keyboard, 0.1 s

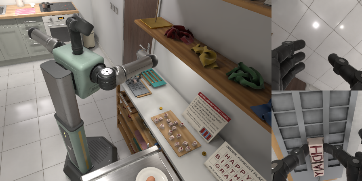R 60 1028 1324, -15 99 5, -89 -11 -44, 18, tips 0 -19 144, 23 78 145, 0 16 145, -23 78 145. L -727 1109 1555, -1 100 0, -87 0 49, 40, tips 0 29 145, 23 -28 147, 0 -28 147, -23 -28 147. Base. Camera 1104, 4 66 75, 100 -6 0

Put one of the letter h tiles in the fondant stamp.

R> d2 x15
